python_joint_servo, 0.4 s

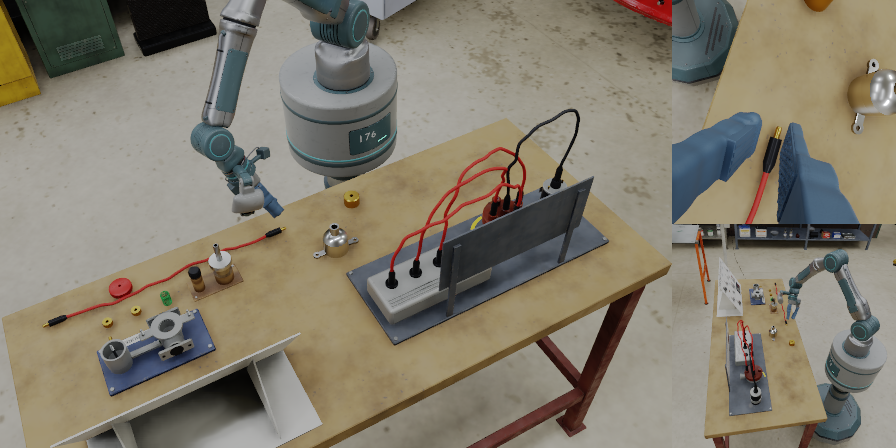R joints 64 41 101 27 56 12, 337 -411 70, 23 37 -90, 97 -11 21, 21. Torso joints 195. Base. Camera 1378 -853 1212, -59 34 -73, 56 83 -6
arm.servo_j([1.110, 0.709, 1.760, 0.467, 0.973, 0.203])
arm.gripper.move(0.021)
torso.move(0.195)
base.move(0.000, 0.000, 0.000)

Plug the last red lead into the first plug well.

arm.servo_j([1.118, 0.748, 1.735, 0.471, 0.953, 0.190])
